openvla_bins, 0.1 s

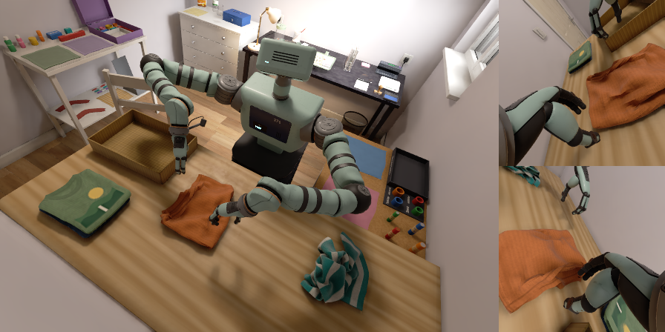R -237 -3 847, -12 65 75, 1 76 -65, 45, tips 13 10 105, 18 68 105, 3 68 105. L -70 170 725, -13 65 75, 99 7 10, 45, tips 13 -10 105, 18 -68 105, 3 -68 105. Base. Camera 794, 12 -65 -75

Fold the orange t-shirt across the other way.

129 129 131 128 130 130 120 128 128 128 128 128 128 128 128 128 120 127 129 126 126 128 142 128 128 128 128 128 128 128 128 128 128 128 128
